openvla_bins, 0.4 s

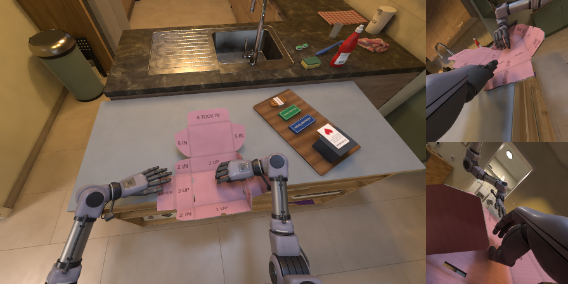R 47 160 710, -51 43 75, -86 -15 -49, 30, tips 16 27 121, 23 72 125, 5 72 125, -13 72 122, -33 73 109. L -253 208 720, 31 42 85, -80 60 -1, 28, tips 56 -104 74, 30 -140 101, 5 -153 102, -20 -144 98, -44 -122 86. Base. Head 0 58. Camera 1550, 0 -53 -85

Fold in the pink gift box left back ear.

128 128 128 128 128 128 143 128 126 128 128 128 128 128 128 128 128 128 128 128 128 128 124 85 176 148 123 134 74 128 128 128 128 128 128 128 128 128 128 128 128 128 128 128 128 128 128 128 128
